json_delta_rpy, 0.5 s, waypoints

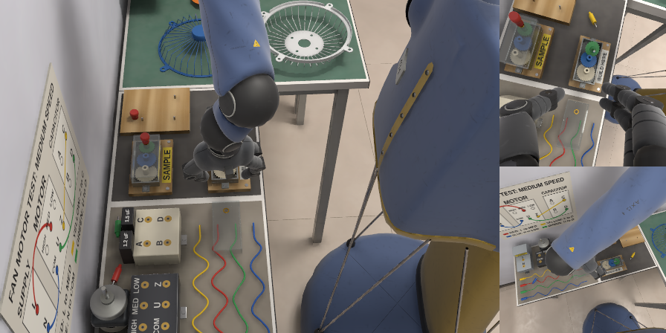R 490 73 99, 5 -38 -92, -96 -28 6, 63, tips 0 -44 176, 15 43 178, -15 42 178. Base. Camera 403 841 1093, 3 -62 -79, -100 -5 0

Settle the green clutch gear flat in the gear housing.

{"arm": {"position": {"x": 7.9, "y": -75.1, "z": -7.0}, "rotation": {"roll": -15.6, "pitch": -0.4, "yaw": 6.4}, "thumb": {"thumb_x": 0.0, "thumb_y": 0.5, "thumb_z": 0.1}, "index": {"index_x": 0.0, "index_y": -0.1, "index_z": 0.1}, "middle": {"middle_x": 0.0, "middle_y": -0.1, "middle_z": 0.0}}}
